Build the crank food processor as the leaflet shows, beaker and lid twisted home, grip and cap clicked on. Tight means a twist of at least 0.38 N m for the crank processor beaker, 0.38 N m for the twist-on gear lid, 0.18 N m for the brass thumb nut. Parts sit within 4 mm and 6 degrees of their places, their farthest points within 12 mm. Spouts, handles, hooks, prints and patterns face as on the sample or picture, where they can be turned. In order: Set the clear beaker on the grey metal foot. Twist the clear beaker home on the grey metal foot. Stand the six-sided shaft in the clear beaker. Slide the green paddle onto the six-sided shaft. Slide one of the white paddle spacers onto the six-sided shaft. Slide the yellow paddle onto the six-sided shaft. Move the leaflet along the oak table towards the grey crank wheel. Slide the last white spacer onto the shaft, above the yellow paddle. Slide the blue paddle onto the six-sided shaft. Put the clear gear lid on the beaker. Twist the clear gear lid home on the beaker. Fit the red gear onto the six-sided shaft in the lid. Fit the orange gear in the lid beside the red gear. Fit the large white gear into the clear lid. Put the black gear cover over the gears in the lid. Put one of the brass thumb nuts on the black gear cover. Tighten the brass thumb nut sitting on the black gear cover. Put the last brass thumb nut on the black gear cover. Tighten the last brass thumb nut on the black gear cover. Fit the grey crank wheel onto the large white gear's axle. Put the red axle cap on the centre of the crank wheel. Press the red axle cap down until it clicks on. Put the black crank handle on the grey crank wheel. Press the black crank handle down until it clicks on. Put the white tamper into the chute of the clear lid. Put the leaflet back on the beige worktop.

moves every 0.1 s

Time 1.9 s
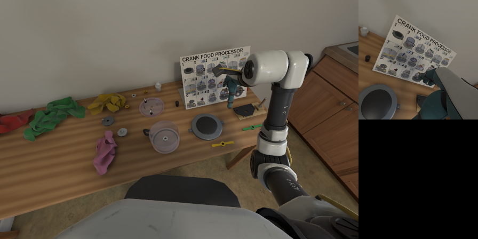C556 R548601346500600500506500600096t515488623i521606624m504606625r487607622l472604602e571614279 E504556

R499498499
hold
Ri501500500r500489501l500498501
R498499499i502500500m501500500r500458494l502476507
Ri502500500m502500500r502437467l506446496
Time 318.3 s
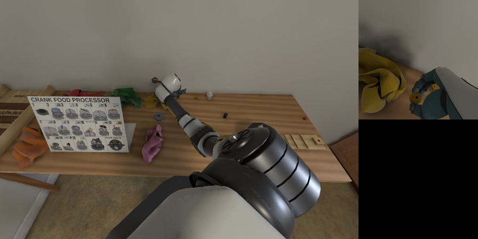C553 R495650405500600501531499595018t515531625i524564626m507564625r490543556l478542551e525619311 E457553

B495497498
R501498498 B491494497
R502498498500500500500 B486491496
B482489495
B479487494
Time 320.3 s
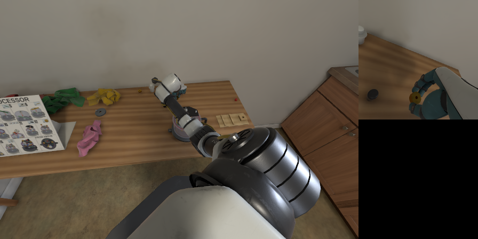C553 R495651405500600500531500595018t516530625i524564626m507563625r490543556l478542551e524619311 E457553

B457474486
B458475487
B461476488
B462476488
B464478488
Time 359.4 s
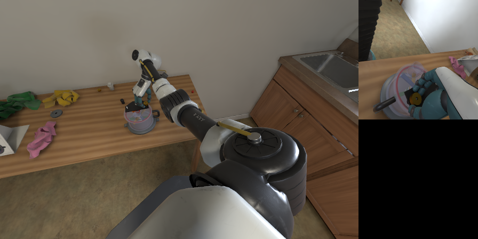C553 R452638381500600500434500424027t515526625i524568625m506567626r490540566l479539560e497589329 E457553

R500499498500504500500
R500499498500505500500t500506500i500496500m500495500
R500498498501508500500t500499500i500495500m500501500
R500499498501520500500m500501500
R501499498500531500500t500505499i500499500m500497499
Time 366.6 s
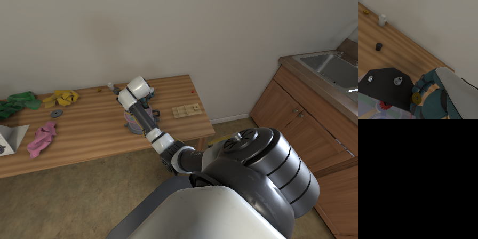C553 R452639381499600500498500600018t514530624i524563625m506562625r490540559l479540554e495620295 E457553

R499498498500556499500
R499498499500556499500
R499497499500556499500m500495498r499501498l500501499
R500497499500552500500
R500497499500548500500
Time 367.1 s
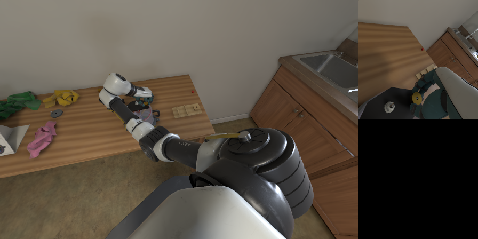C553 R452639381500600500582500558018t514530624i524563625m506562625r490542556l479541552e480605303 E457553

R500497498500537500500r500501499l500501499
R500497498500520500500
hold
hold
hold
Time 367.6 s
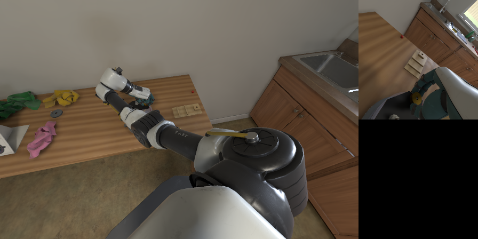C553 R452639381500600501596499527018t514530624i524563625m506562625r490543556l478542551e476595309 E457553

hold
hold
R500496498
hold
Rt504513497
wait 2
R500496498500482500500t502506498i499496499m500497499
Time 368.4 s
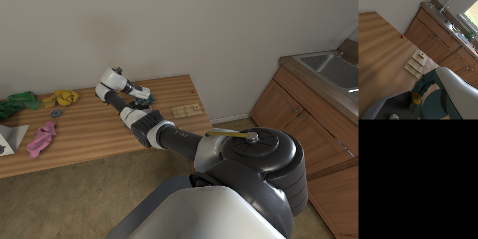C553 R452639381500600500596500528018t515530624i524563625m506562625r490543556l478542551e476595309 E457553

R500497498500464500500t499500500i500499500m500499500
R500497498500453500500t499498500i500502500m500502500
R500497499500449500500t499497500i500503500m500503500
R500498499500447500500
R500499499500447499500
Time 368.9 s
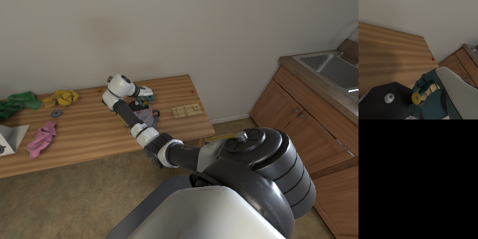C553 R452638381500600499548501588024t515527624i524566626m506566625r490543556l478542551e486614297 E457553

R500499498501446499500m500501500r500499502l500499502
R500499498501445500500i500501500m500502500r500499503l500499503
R501498498500446500500m500501500r500499503
R501498499500447500500r500499506l501498503
R500498499500446500500l501498503
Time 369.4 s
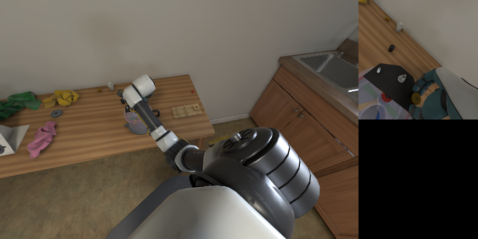C553 R452638381500600501457500590026t515526624i524567626m506567625r490541560l478540554e502622298 E457553

R500499498499445500500l500499502
R500498498499446500500r500500502l500500502
R500499499499446500500r500500502
R500499499499446500500r500500502l501500502
R500498498499447500500r500500502
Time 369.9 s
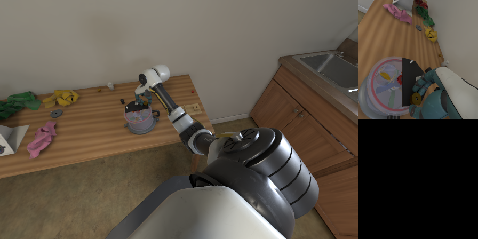C553 R452639381501600501401501516026t515526624i524568626m506567625r490541565l478539558e514615315 E457553

R500497498499459501500l500500502
R500497498499480501500
Rl500500501
R501498498
hold
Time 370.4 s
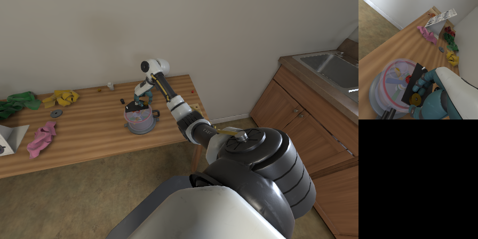C553 R452638381500600500402500479027t515526624i524568626m506567625r490541566l478539560e512609321 E457553

hold
hold
R500500499
R500500499
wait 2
Ri500498500m500499500
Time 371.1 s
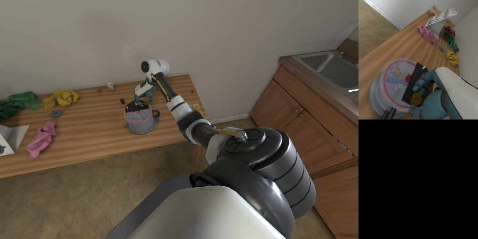C553 R452639381500600500402500479026t515526624i524568626m506567625r490541566l478539560e512609321 E457553

R500498499500501499500t500504500i500494500m500495500
R500498499500503499500i500494500
R500498498500505500500t500504500i500493500m500495500
R500498498500509500500t500501500i500498500m500499500
R501499498500526500500t502511497i499495498m500496498r500500499l501500499
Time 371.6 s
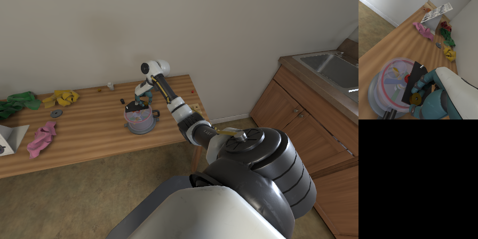C553 R452639381501600500400501491020t514527625i524562626m507563626r490541566l478539560e513610320 E457553

R500499498500543500500t503520494i498491496m499491496r500500497l501500497
R500498498501543500500
R500498499501533500500t503519494i498490497m499490496r500500497l501500497
R500498499501525500500t503521493i498489496m500489495r500500497l501500497
R500498499500523500500t502516495i498491497m500491496r500500497
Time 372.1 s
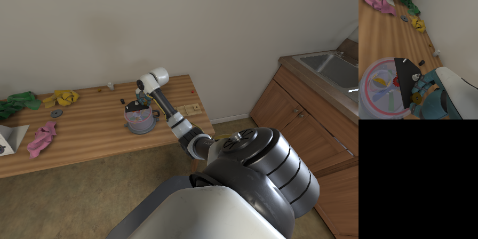C553 R452639381500600500413500550017t515530624i524561625m506563625r490540561l480539555e514619309 E457553

R500498499500523500500r500500497l500500498
R500498499500524500500r500500497l500500498
R500498499501524500500i499492497
R500498499501523499500
R500497498500523499500r499501498l500501499
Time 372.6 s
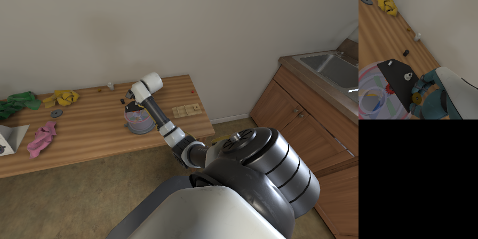C553 R452639381500600500441500581017t514530624i524561625m506563625r491540558l479539553e507622301 E457553

R500497499500523500500
R501498499501524500500
R501497498501523500500
R500497498500523499500t503516495r500501499l500501499
R500498499500523499500t503517495i498491498m500490496
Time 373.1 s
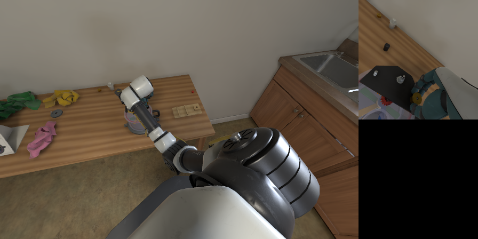C553 R452639381500600500479500598017t514530624i524561625m506563625r490541557l478541551e499622296 E457553

R501498499500524500500t504520493i498490497m499489495r500502499
R501497498501524500500t505522492i498489496m499487494l500501500
R501498498500524500500t505523492
R501498499500523500500i497489496
R501497499500523499500t507522492
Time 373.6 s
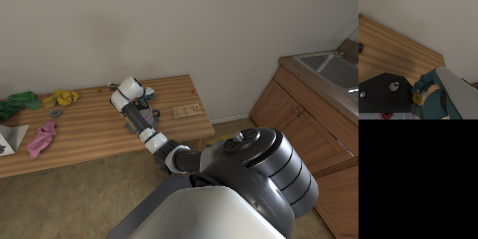C553 R452639381500600500521500598015t512531624i525560625m506562625r490543556l478542551e492618295 E457553

R501497499500524499500
R501497498500524500500
R501497498500522500500
R501497498500517500500
R501497499500512500500t510523492i497489496
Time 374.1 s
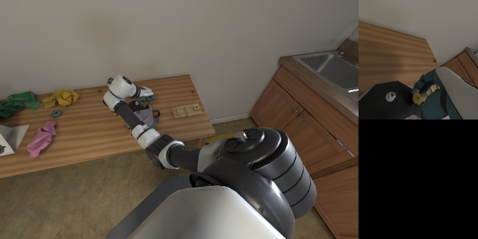C553 R452639381500600500554500584015t510531623i525560625m506563625r490543556l478542551e486613297 E457553

R501497498500509500500
R501497498500509500500
R502497498500509500500t512523492
R500498498500500500500
hold
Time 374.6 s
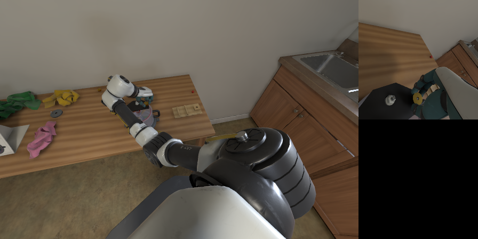C553 R452639381500600500560500580015t511531623i525559625m506563625r490543556l478542551e484611298 E457553

Rt513523492i497489496
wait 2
Rt511522492m500488495
Rt505511497i498495498m500494498
R500497498t499500500i500501500m499500500
R500496498t500498500i500502500m500502500
R501494498t500496500i500504500m500504500
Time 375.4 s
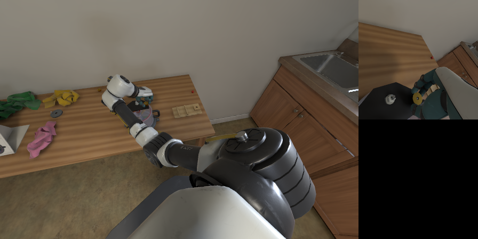C553 R452639381500600500560500580019t512529624i525562625m505565625r490543556l478542551e484611298 E457553

R501487498t502493500i500509500m501507500r500499502l500499502
R500480499t502495500i499509500r500497504
R499475499i499506500m501502500r500498506l501498505
R499475499t501500500i499501500r500499503l501499503
R500483498m500499500r500500502
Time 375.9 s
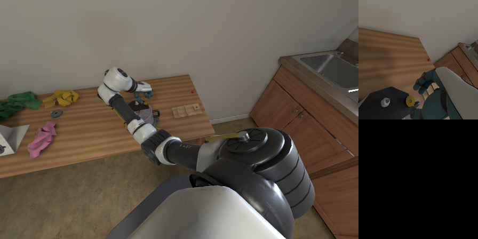C553 R452630381500600500560500580032t514524624i524571625m507571625r490540562l478540555e482609300 E457553

R500492498t501500501r500500502l501499503
hold
Rt501500500r500500502
Rr500500502l500500502
R508501502t500498500i500502500m500502500r500500502
